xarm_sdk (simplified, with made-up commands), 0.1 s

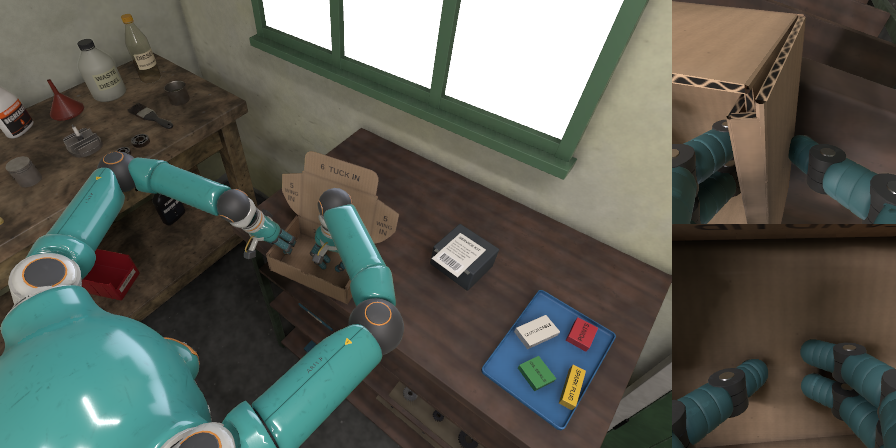R 577 -9 842, -2 9 -100, -24 97 9, 19, tips 0 -18 145, 12 18 147, -12 18 146. L 538 128 852, 39 -9 -92, -20 96 -18, 6, tips 0 10 144, 12 -12 145, -12 -13 146. Base. Camera 116 -459 1735, 48 45 -75, 65 -76 -4
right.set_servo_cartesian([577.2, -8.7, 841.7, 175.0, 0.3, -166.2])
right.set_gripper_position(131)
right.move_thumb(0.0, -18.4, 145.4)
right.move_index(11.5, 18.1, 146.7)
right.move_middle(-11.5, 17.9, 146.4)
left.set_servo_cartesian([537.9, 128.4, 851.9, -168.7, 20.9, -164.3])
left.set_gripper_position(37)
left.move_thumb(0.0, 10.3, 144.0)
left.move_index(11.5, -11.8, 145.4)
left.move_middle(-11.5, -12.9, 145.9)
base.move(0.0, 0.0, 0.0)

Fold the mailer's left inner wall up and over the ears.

right.set_servo_cartesian([574.9, -8.8, 847.7, 174.7, 0.0, -166.2])
right.set_gripper_position(181)
right.move_thumb(0.0, -26.3, 147.8)
right.move_index(11.5, 17.4, 146.0)
right.move_middle(-11.5, 17.7, 146.2)
left.set_servo_cartesian([538.2, 128.9, 852.0, -170.9, 23.2, -164.1])
left.set_gripper_position(0)
left.move_thumb(0.0, 3.4, 141.3)
left.move_index(11.5, -6.4, 143.6)
left.move_middle(-11.5, -5.5, 143.0)
base.move(0.0, -0.1, 0.0)
